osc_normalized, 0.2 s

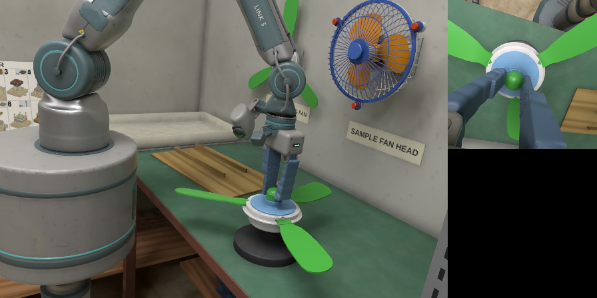R 441 -216 140, 0 0 -100, -16 99 0, 32. Camera 35 -916 481, 36 88 -31, 93 -34 10

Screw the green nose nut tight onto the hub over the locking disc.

[0.027, -0.005, 0.006, -0.009, 0.000, -0.343, 0.99]
